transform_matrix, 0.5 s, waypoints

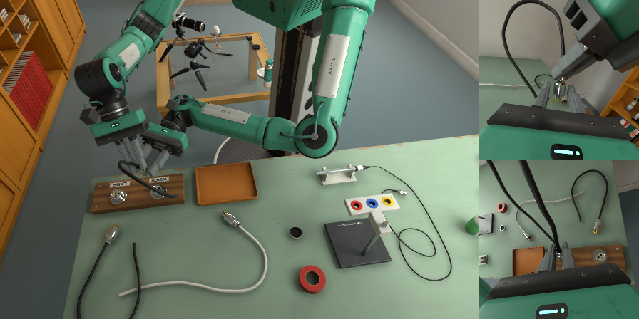R 669 165 178, 11 55 -83, 86 -48 -21, 13. L 653 157 150, 90 43 -9, 44 -90 3, 35. Camera 796 665 731, -43 -49 -76, -74 67 0
right matrix: 0.508 0.855 0.106 0.669 0.686 -0.476 0.550 0.165 0.521 -0.207 -0.828 0.178; gripper: 0.013
left matrix: 0.064 0.439 0.896 0.653 0.069 -0.898 0.435 0.157 0.996 0.034 -0.088 0.150; gripper: 0.035

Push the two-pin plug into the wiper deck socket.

right matrix: 0.506 0.856 0.107 0.669 0.686 -0.475 0.551 0.165 0.522 -0.206 -0.828 0.179; gripper: 0.000
left matrix: 0.066 0.434 0.899 0.634 0.068 -0.900 0.430 0.147 0.996 0.033 -0.089 0.151; gripper: 0.046
